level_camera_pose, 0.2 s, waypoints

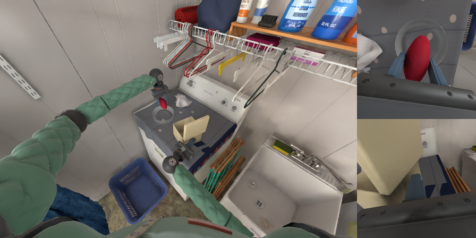R 93 682 444, 63 9 77, 77 0 -64, 0. L -114 634 739, 11 99 -6, -87 7 -49, 50. Head 1 47. Camera 780, 0 74 67, 100 0 0
R523671361563509577577500436000 L471658435511599494413507451050 E500500

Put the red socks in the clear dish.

L472664433512599494413507451046
